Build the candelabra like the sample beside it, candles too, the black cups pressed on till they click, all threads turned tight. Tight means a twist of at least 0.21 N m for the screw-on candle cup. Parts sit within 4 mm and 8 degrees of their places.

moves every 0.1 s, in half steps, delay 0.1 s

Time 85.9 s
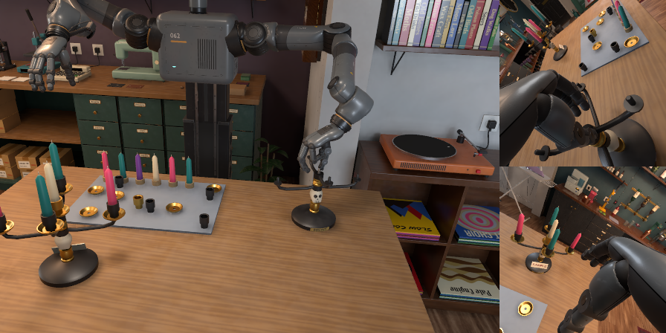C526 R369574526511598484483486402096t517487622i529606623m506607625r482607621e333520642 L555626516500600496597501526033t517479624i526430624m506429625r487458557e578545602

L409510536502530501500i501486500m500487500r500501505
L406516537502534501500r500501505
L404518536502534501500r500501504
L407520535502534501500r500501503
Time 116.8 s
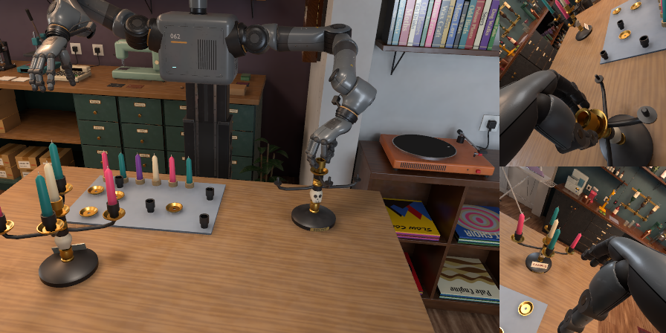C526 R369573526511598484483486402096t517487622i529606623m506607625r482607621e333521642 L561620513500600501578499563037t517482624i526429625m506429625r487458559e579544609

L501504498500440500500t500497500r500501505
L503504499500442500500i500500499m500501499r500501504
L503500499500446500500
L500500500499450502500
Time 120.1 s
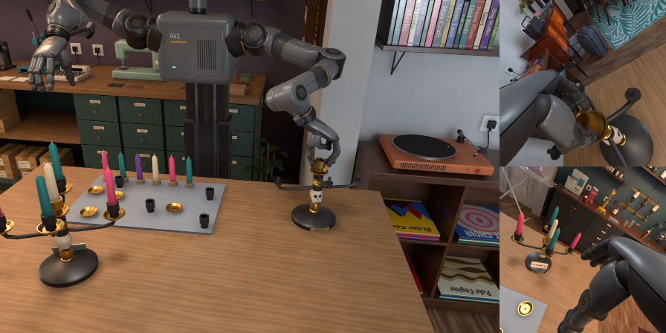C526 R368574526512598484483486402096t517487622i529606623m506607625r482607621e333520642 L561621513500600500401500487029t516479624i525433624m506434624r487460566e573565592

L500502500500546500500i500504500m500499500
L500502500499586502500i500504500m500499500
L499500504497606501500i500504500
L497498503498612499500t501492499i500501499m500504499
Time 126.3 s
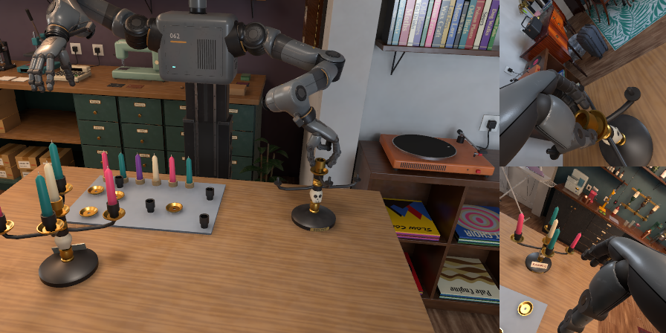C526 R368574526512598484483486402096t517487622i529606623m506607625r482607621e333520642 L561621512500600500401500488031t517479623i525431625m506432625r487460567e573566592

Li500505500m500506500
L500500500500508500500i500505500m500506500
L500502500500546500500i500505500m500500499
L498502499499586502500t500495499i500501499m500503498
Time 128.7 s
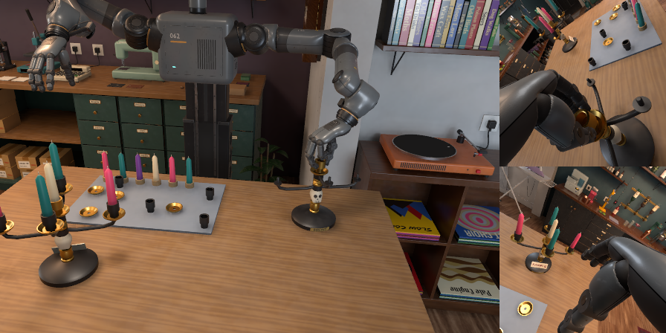C526 R368574526512598484483486402096t517487622i529606623m506607625r482607621e333520642 L560622513500600499596500529023t516476623i525437624m506436625r487458557e578552602

L503496499503532499500
hold
hold
L504498499t500487497i499508498m500510496r500499500
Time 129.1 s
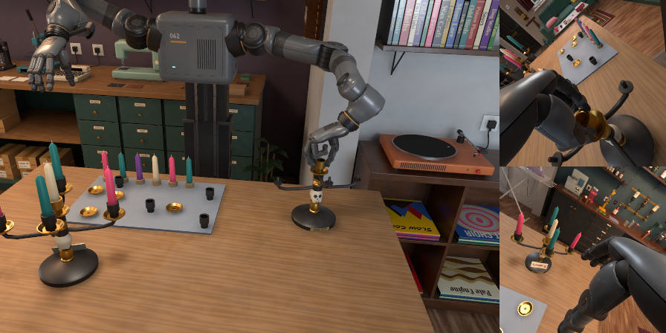C526 R368574526512598484483486402096t517487622i529606623m506607625r482607621e333520642 L560622514500600500600500495023t517476623i525436624m506436625r487458557e575560594

Lt500495499i500503499m500504499
Lt500501500i500499500m500499500r500501500
L503498499500492500500t500501500r500501500
L503498499500452500500t500502500i500499500m500499500e520468541
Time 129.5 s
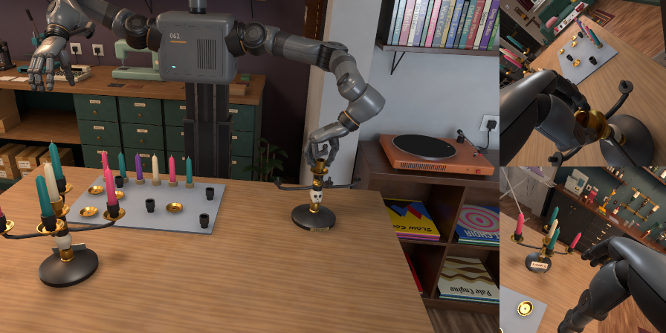C526 R368574526512598484483486402096t517487622i529606623m506607625r482607621e333520642 L560621514500600500600500495026t517477624i525435625m506434626r487458557e575560594

L500498500502412501500t500502500i500499500m500498500
L499498502502392501500t500504500i500496500m500495500
L497498501502390501500t500502500i501495500m500493499r500501505
L497500501501410503500t500499500i501495499m500495499r500502506
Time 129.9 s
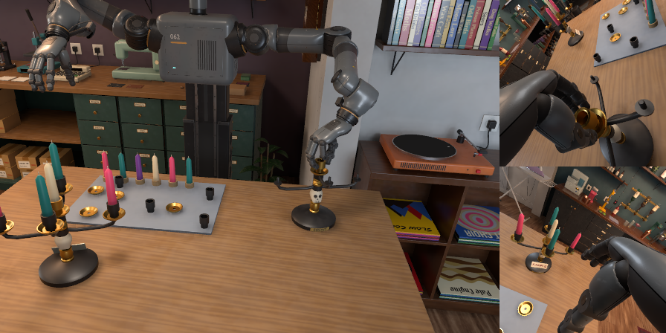C526 R369574526512598484483486402096t517487622i529606623m506607625r482607621e333521642 L561621513501600500583499555033t517480624i526431625m506431626r487458557e579548606

L498502499499430502500i500498499m500498499r500501507
L499504497500440500500r500500505
L501502498500444500500i500501501
L503500499500448500500r500500502
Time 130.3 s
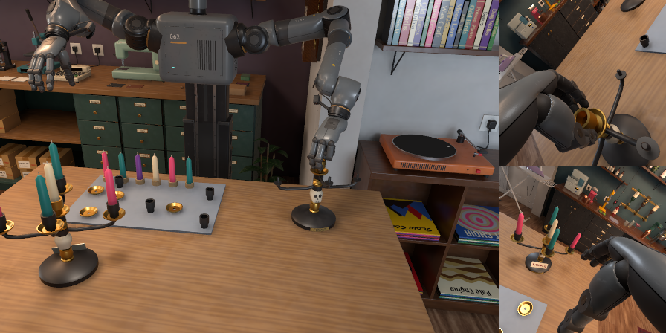C526 R368574526512598484483486402096t517487622i529606623m506607625r482607621e333521642 L561621513501600500540499592034t517479624i526428624m506428624r487460565e577531613

L500500500500450500500
L497500501500452500500
L498500499500452500500
L501500498500444500500
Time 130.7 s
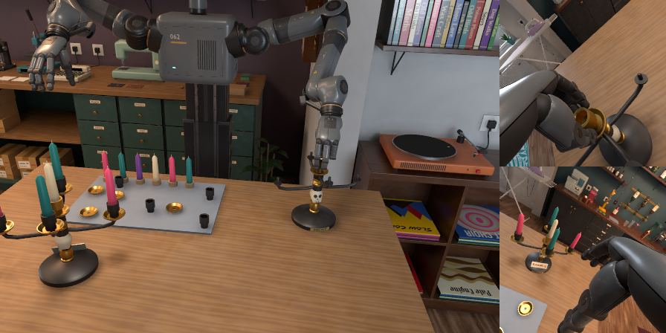C526 R368574526512598484483486402096t517487622i529606623m506607625r482607621e333521642 L560621513500600501505499600034t517479624i526429625m506428624r487460566e577529614

L501500496500428500500
L503498497498414499500
L503498497498402499500
L503498497500394500500e513606464
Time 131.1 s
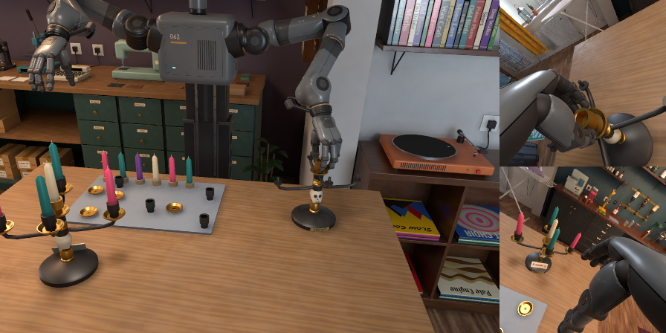C526 R368574526512598484483486402096t517487622i529606623m506607625r482607621e333521642 L561621513500600500456500590034t517479624i526429625m506428624r487460566e578533613

L503500499500390500500
L501500498500388500500
L501500498502388501500t501498500
L498500499504394499500
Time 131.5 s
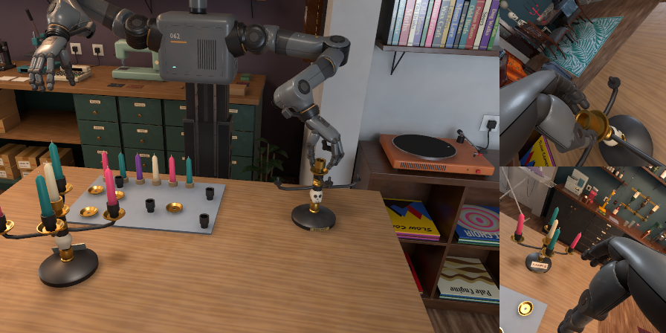C526 R368574526512598484483486402096t517487622i529606623m506607625r482607621e333520642 L561621513499600498404500528035t516480624i526429625m506428624r487460566e578556604

L497500501504432499500t501497500
L497502501503472499500t501497500
Lt500499500
L501500503502500501500
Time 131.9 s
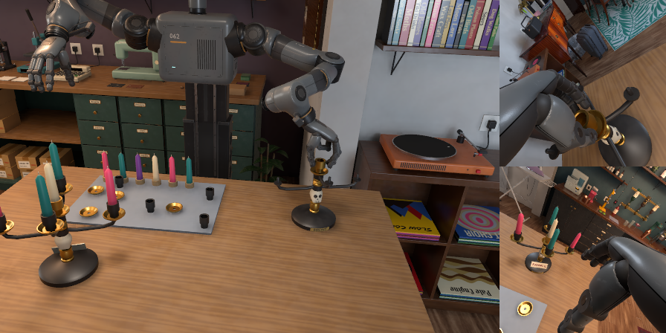C526 R368574526512598484483486402096t517487622i529606623m506607625r482607621e333520642 L561621512501600500401500487033t517478624i526429625m506428624r487460566e572568593

Le501492498
hold
hold
L500498500i500504499m500502500
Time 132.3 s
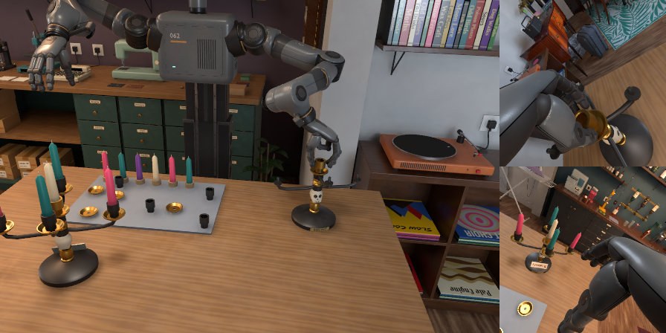C526 R368574526512598484483486402096t517487622i529606623m506607625r482607621e333520642 L561621513500600500401500487034t517479624i526429625m506428624r487460566e572568592

Li499507499m500505500
hold
Li500504500m500505500
Li500503500m500505500
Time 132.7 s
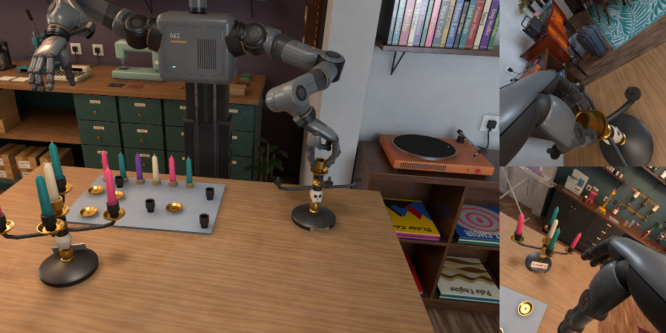C526 R368574526512598484483486402096t517487622i529606623m506607625r482607621e333520642 L561621513500600500401500487029t517479624i525435624m506432624r487460566e572568592

L500500500500508500500i500499500m500505500
L500502500498546499500m500505500
L500502500497586501500t500492499i500502500m500502499
L497500501499608502500t501486497i500506499m500504498r500500497
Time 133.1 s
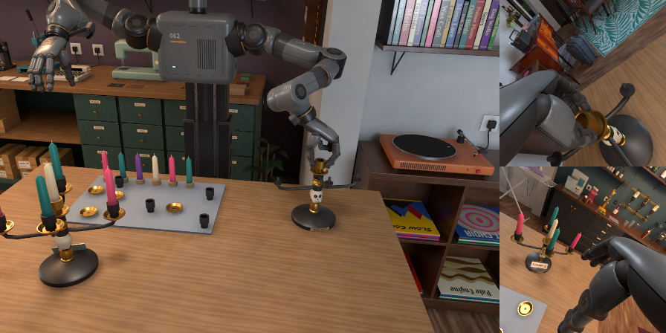C526 R368574525512598484483486402096t517487622i529606623m506607625r482607621e333520642 L561621512500600500401500510027t517479624i525435624m506436625r487460566e574565595

L497500501498612499500t501483496i499507498m500505497e528392576
L499500502498612499500t500483496i500506498m500506497r500500497
L499500502500610500500t500482496i499507498m500507497r500500497
L499500502499600502500t500483496r500500497
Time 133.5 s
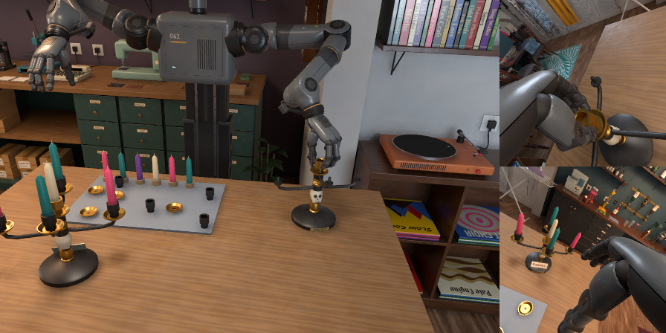C526 R368574526512598484483486402096t517487622i529606623m506607625r482607621e333520642 L560621512501600500440500580023t518476623i525436624m506436624r487460563e580545610

L499500502499594502500t500484496r500500497
L501500503499580502500i499508498m500508497r500500497
L502500501499564502500
L502500501499552502500r500499498
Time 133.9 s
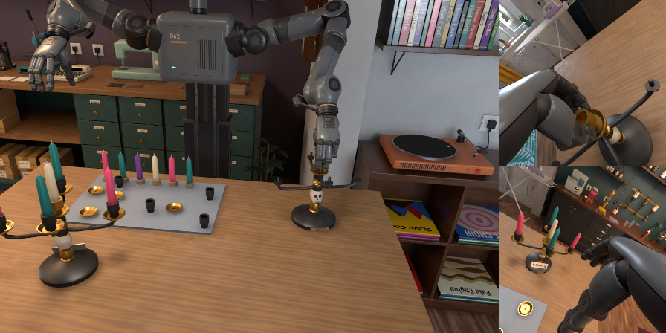C526 R368574526512598484483486402096t517487622i529606623m506607625r482607621e333520642 L560621513501600501501499600023t517475623i525436625m506435624r487460559e577529614

L504500501499546502500
L504500501500546500500
L502500501500550500500t500485496i499509497r500499499
L502500501500556500500
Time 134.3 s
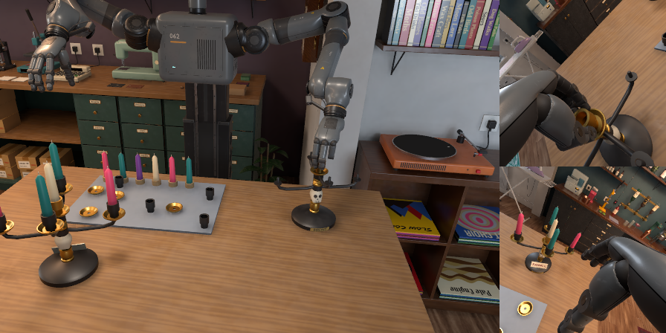C526 R368574526512598484483486402096t517487622i529606623m506607625r482607621e333520642 L560621513500600500535500593023t517475623i525436625m506435624r487459558e577530613

L502498501500558500500
L500498500500562500500
L502498501500578500500
L504496501498600499500
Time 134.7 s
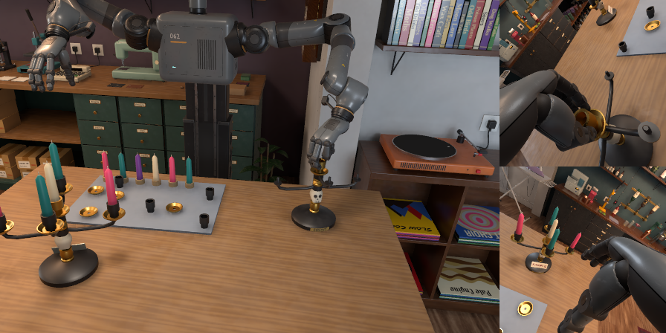C526 R368574526512598484483486402096t517487622i529606623m506607625r482607621e333520642 L560621513501600500573500569023t517475623i525436624m506435624r487458557e579539611

L504496501498610499500
L504498499500608500500
L504496499502572501500
L503496499
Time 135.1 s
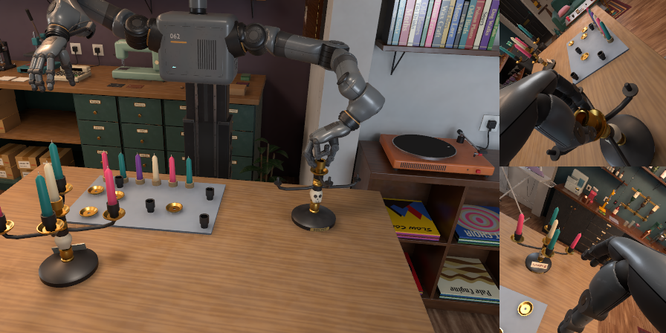C526 R368574526511598484483486402096t517487622i529606623m506607625r482607621e333520642 L560622514499600500600501500023t517475623i525436624m506435625r487458557e576559598

L503496499501504498500
hold
Lt499488497i499507498m500507497r500499500
L503498499t500496499i500503499m500503499
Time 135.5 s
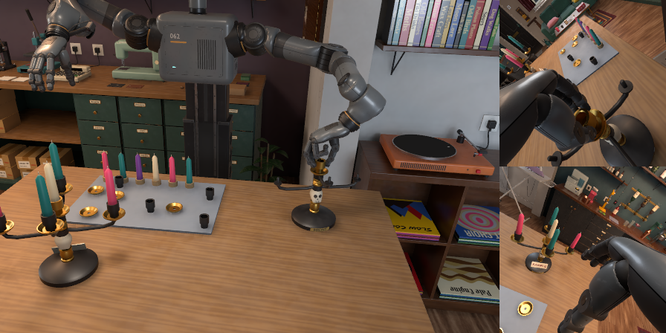C526 R368574526512598484483486402096t517487622i529606623m506607625r482607621e333520642 L560622514499600500600501495023t517475623i525435624m506435625r486458557e575561594

Lt500501500i500499500m500499500r500501500
Lt500501500i500499500m500499500r500501500
L503498499501496498500t500502500i500499500m500498500
L500498500501458498500t500502500i500498500m500498500
L500498500502416501500t500503500i500497500m500497500e530444570
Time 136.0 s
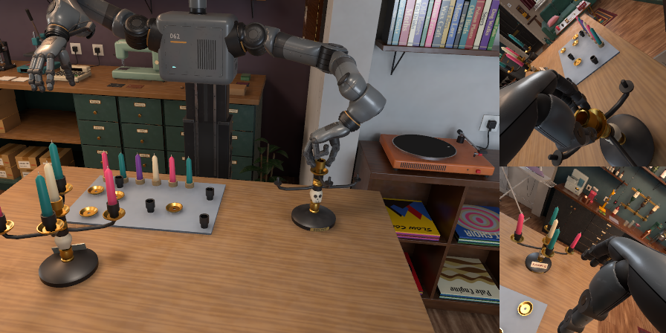C526 R368574526512598484483486402096t517487622i529606623m506607625r482607621e333520642 L561621513500600500600500500028t517477623i525433625m506432625r487458557e575561595

L499498502502394501500
L497500503502390501500t500501500i500498500m500498500r500500501
L495502502499408502500t500499500i500498500m500498500r500501504
L498502499500428500500r500501505
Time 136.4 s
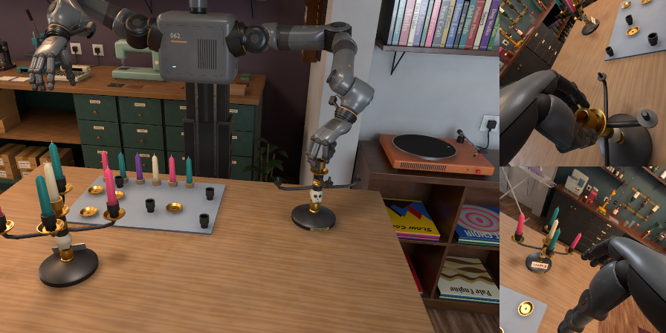C526 R369573526512598484483486402096t517487622i529606623m506607625r482607621e333520642 L561621514500600501573499568033t517479623i526430625m506429625r487458557e580545609

L501504498500438500500r500501506
L501502498500444500500r500501505
L502502501500448500500t499500500r500500504
L500500500500450500500
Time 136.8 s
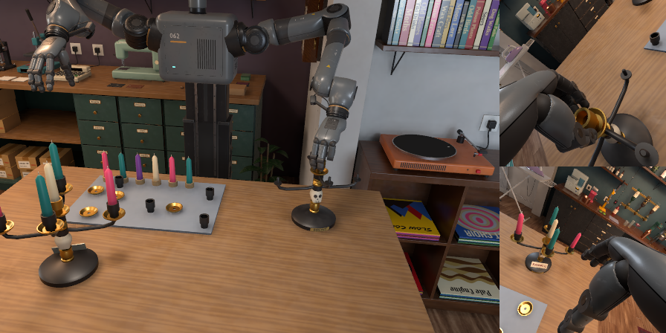C526 R368574526512598484483486402096t517487622i529606623m506607625r482607621e333520642 L561621513501600500536499593033t517478623i526428625m506428625r487460565e578532613

L497500501499452502500
L498498499500452500500r500500501
L499500497500446500500
L501500496500428500500
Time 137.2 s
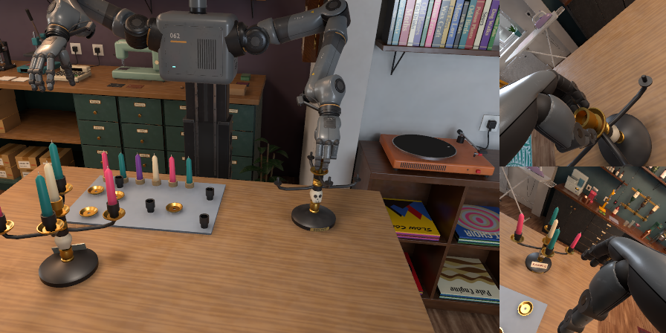C526 R368574526512598484483486402096t517487622i529606623m506607625r482607621e333520642 L560621513500600501501499600033t517478623i526428625m506428625r487459566e577528614

L503500497498412499500
L503496497498400499500
L503498497500392500500e513618469
L503500499502390501500
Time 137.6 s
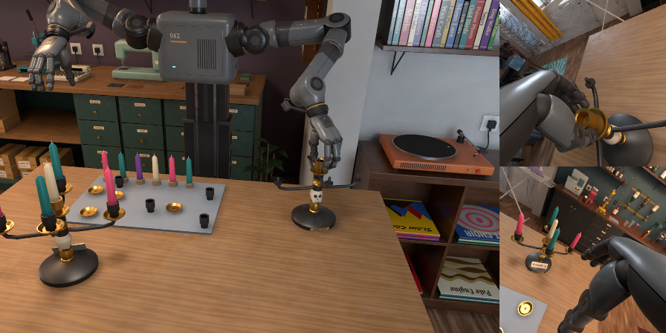C526 R368574526512598484483486402096t517487622i529606623m506607625r482607621e333520642 L561621513500600500439500579034t517478623i526428625m506428625r487459567e579539613

L501500498502390501500
L501500498503388499500
L498500499504394499500t501498500e456578419
L497500501504432499500
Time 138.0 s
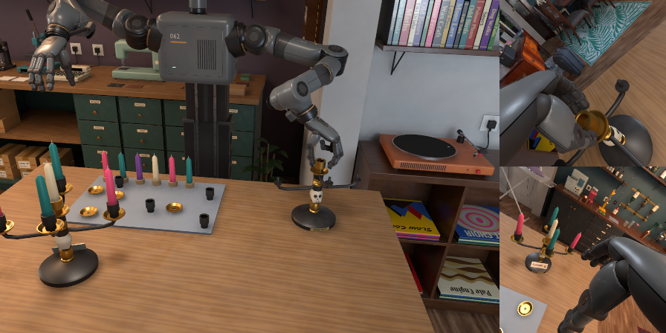C526 R368574526511598484483486402096t517487622i529606623m506607625r482607621e333520642 L561621513500600499400500509035t516480623i526428625m506428625r487459567e576564600

L497500501503474499500t501497500
Lt501499500
hold
hold
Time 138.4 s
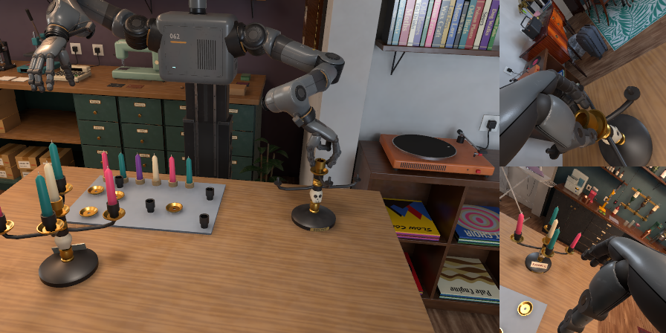C526 R368574526512598484483486402096t517487622i529606623m506607625r482607621e333520642 L561621513500600500401500488034t517478624i526428625m506428625r487459567e572569593

hold
L501500498t499500500i500505500m500506500e501488496
Le503480497
Li499505500m500506500
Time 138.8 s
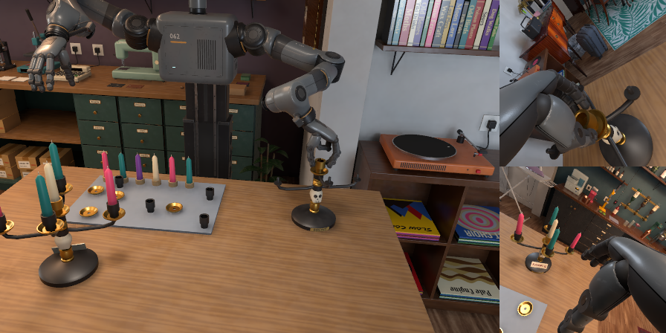C526 R368574526512598484483486402096t517487622i529606623m506607625r482607621e333520642 L561621512500600500401500488031t517479624i526431625m506431625r487459567e572568593

Li499505500m500506500e501486496
Li499505500m500506500
L500500500500506500500i499506500m500501499
L498502499500544500500t500496499i500502499m500503498
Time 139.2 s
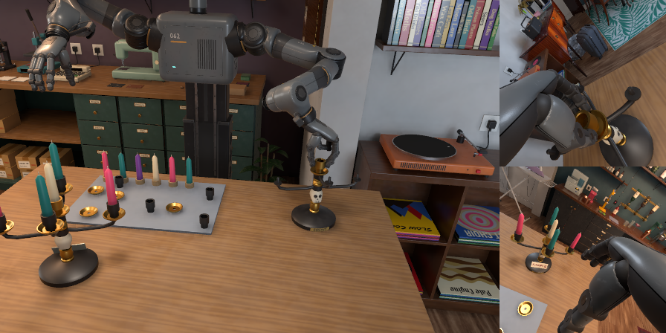C526 R368574526512598484483486402096t517487622i529606623m506607625r482607621e333520642 L561621513500600500401500488027t517480624i525436625m506436626r487459567e573565592

L498502499499586502500t501489498i500504498m500506497r500500498
L497500501497608501500t501484497i500506498m500509497r500500497
L497498503497612501500t501482496i499507498m500509497r500500497
L497500503498612499500r500500497
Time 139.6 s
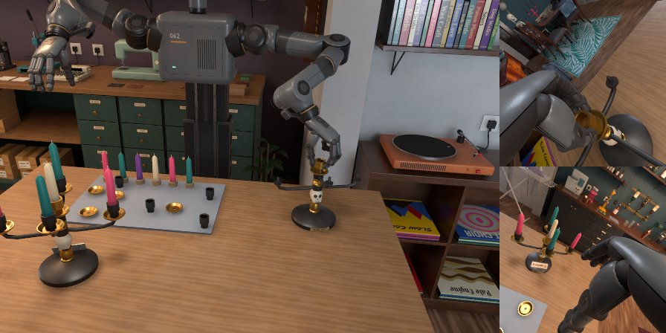C526 R368574526512598484483486402096t517487622i529606623m506607625r482607621e333520642 L561621512500600500413500549024t518477623i525437625m506437625r487459564e578555603

L497500501498610499500i499509497r500500497
L499500504499602502500r500500497
L499500504499594502500t499484496m500510496r500500497
L501500504499580502500
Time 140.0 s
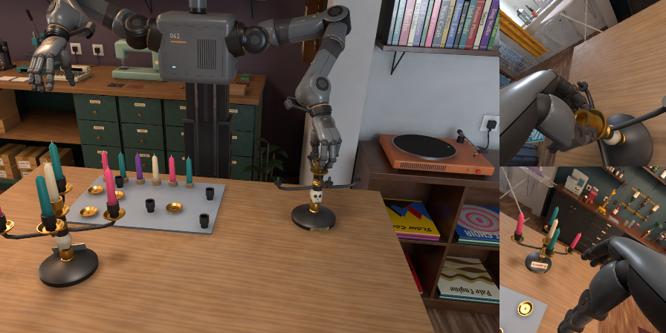C526 R368574526512598484483486402096t517487622i529606623m506607625r482607621e333520642 L560621512500600501473500596023t518476623i525437625m506437625r487459561e578533613

L501500503499562502500r500499497
L503500503500552500500
L503500503500548500500
L503500503500546500500r500499499
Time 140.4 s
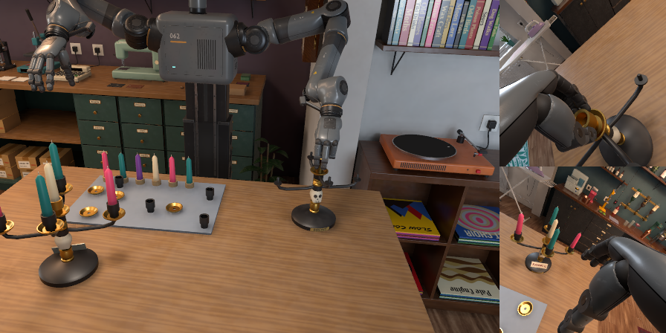C526 R368574526512598484483486402096t517487622i529606623m506607625r482607621e333520642 L560621513501600500519500598023t517476623i525437625m506437625r487458557e577529614

L503500503500550500500
L503500503502554501500
L501498503501556503500
L501498503499558502500
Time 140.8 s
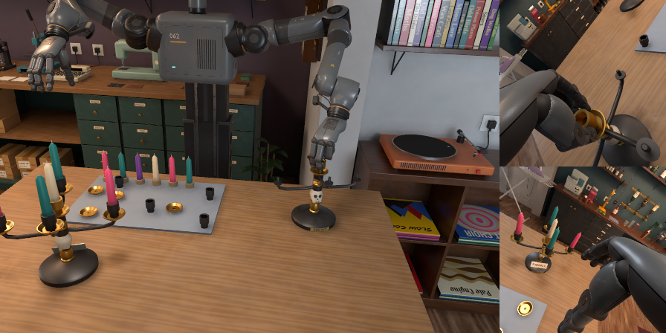C526 R368574526512598484483486402096t517487622i529606623m506607625r482607621e333520642 L560621513501600500554500584023t517476623i525437625m506437625r486458557e578533612

L504498501499576502500
L504498501500596500500
L506498502500608500500
L506498500500610500500
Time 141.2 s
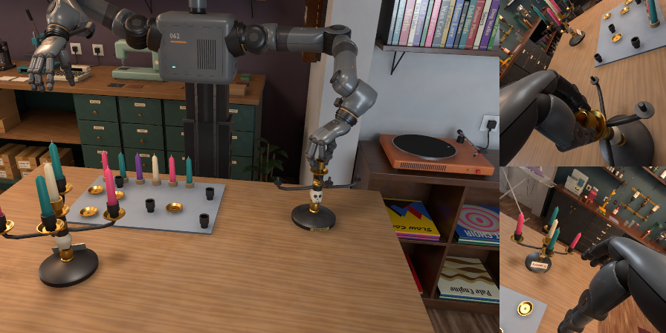C526 R368574526512598484483486402096t517487622i529606623m506607625r482607621e333520642 L560622513500600499592500538023t517476623i525437625m506436625r486458557e579548606

L504496499500576500500
hold
L504496499501506498500
hold
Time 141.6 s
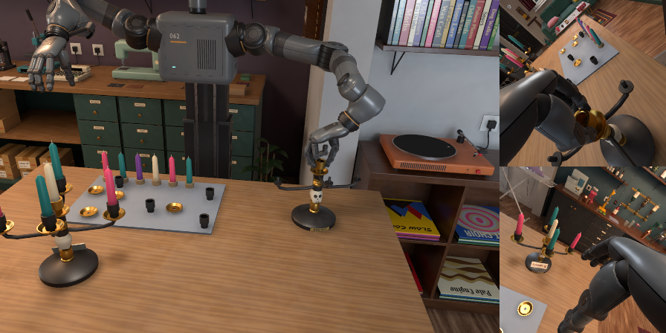C526 R368574526512598484483486402096t517487622i529606623m506607625r482607621e333520642 L560622514500600499600500495023t517476623i525437625m506436625r486458557e575560595

Lt499487497i499508497m500509496
L503498497t500495499i500503499m500504499
Lt500501500i500499500m500499500
L503498499
L503498499502496501500t500502500i500499500m500499500
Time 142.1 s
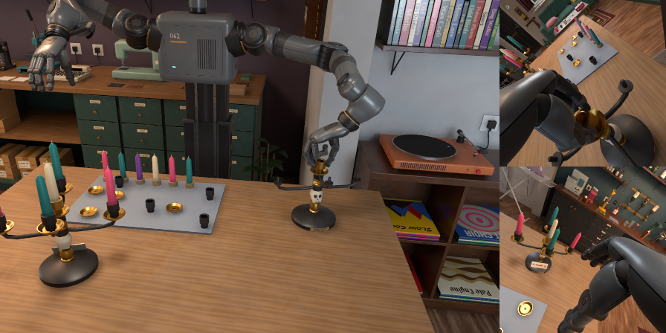C526 R368574526512598484483486402096t517487622i529606623m506607625r482607621e333520642 L560622514500600499600500495026t517477623i525435625m506434626r486458557e575560594

L503500499502464501500t500502500i500499500m500499500
L500500500502424501500t500504500i500497500m500496500e527446561
L499498502502402501500t500503500i500497500
L499498504502396501500t500501500
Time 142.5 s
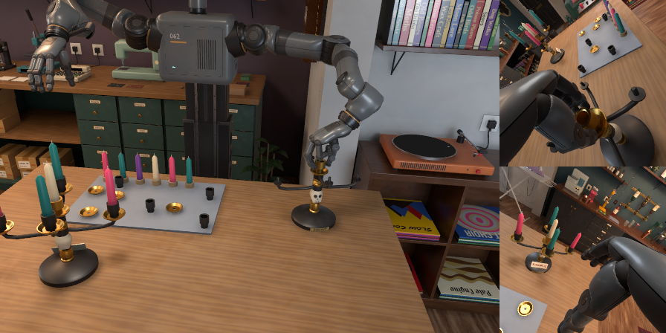C526 R368574525512598484483487402096t517487622i529606623m506607625r482607621e333520642 L561622513500600500595500531032t517480623i525432625m506431626r486458557e577555600

L496500501500406500500t500498500i500499500
L496502499500422500500t500498500
L499502497502430501500i500499499m500499499r500501502
L501502498500438500500i500498500m500498499r500501505
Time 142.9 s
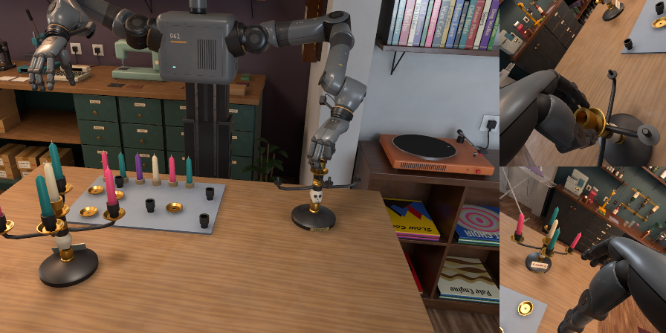C526 R368574526512598484483486402096t517487622i529606623m506607625r482607621e333520642 L561621513501600500557499582033t517479623i526430625m506430626r486458557e579537611

L500500500500446500500i500498500r500501505
L499500502499450502500r500501506
L500500500499452502500r500501505
L498500499500450500500
